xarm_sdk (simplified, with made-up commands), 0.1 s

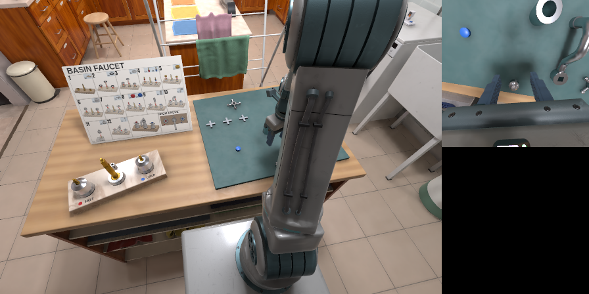R 412 -146 104, 0 1 -100, 33 -94 -1, 50. Base. Camera -4 136 681, 58 -11 -80, -19 -98 0
arm.set_servo_cartesian([412.3, -145.8, 104.1, -179.5, -0.3, 19.3])
arm.set_gripper_position(387)
base.move(0.0, 0.0, 0.0)

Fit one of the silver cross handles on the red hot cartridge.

arm.set_servo_cartesian([410.6, -202.3, 98.0, -180.0, 0.0, 18.9])
base.move(0.0, 0.1, 0.0)
